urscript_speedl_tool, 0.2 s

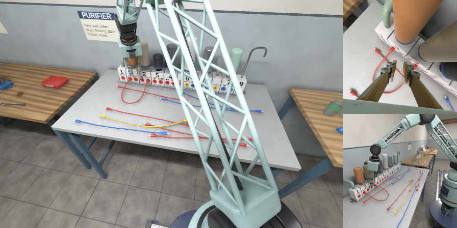R -247 523 923, -7 97 25, 95 -1 31, 27. Base. Head -24 45. Camera 651, 0 70 71, 100 0 0

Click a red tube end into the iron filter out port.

speedl(in_tool([0.055, -0.125, 0.014, 0.25, 0.00, -0.99]), a=5)
rq_move(216)
set_base([0.000, 0.000, 0.00])
set_head([0.00, 0.00])
